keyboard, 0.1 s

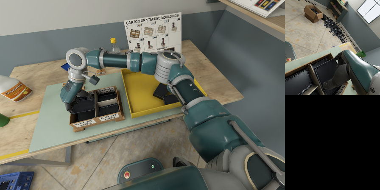R -282 450 249, 1 100 0, -68 1 -73, 57, tips 16 -5 124, 12 91 125, 6 44 74, -10 40 66, -21 39 60. Base. Camera 579, 0 83 56, 100 0 0

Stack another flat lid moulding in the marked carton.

> z11
